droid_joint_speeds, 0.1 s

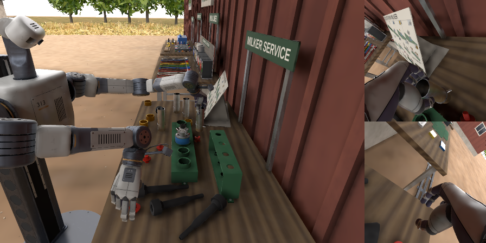R joints 105 28 -117 96 -96 103 -40, 540 -217 100, -11 -2 -99, 19 -98 0, 36, tips 15 21 125, 24 72 126, 6 72 125, -10 40 66, -22 39 59. L joints 72 48 -54 74 33 -104 81, 644 481 155, 0 0 -100, -30 -95 0, 36, tips 15 -22 124, 21 -73 125, 4 -74 125, -12 -68 122, -28 -69 109. Torso joints 589. Base. Camera 797 -680 641, -20 88 -43, 97 22 1

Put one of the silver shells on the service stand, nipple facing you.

[0.00, 0.00, 0.00, 0.00, 0.00, 0.00, 0.00, 0.62, 0.000, 0.000, 0.000, 0.000, 0.000, 0.000, 0.000, 0.000, 0.000, 0.000, 0.000, 0.000, 0.000, 0.000, 0.000, 0.18, 0.11, 0.11, 0.40, 0.23, 0.03, -0.67, 0.77, 0.000, 0.000, 0.000, 0.000, 0.000, 0.000, 0.000, 0.000, 0.000, 0.000, 0.000, 0.000, 0.000, 0.000, 0.000, 0.000, 0.000, 0.000, 0.00]
